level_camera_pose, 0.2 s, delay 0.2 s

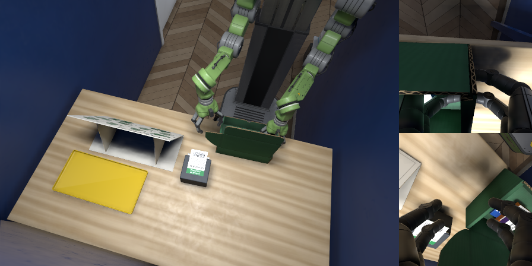R 57 976 510, 11 97 -23, 91 0 42, 70, tips 18 -43 145, 18 43 145, -18 43 145, -18 -43 145. L 363 1084 475, -5 97 -23, 97 0 -22, 7, tips 19 12 131, 18 -11 131, -18 -11 131, -18 12 132. Base. Camera 1101, 2 90 43, 100 -2 0
R514744377511597477591500542070t500500500i500500500m500500500r500500500 L591771369495597477597500478007t500500500i500500500m500500500r500500500 B500500500

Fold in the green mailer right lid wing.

R514744377511597477591500542069 L591771369495597477597500478000t500482486i500528477m500529476r500471476
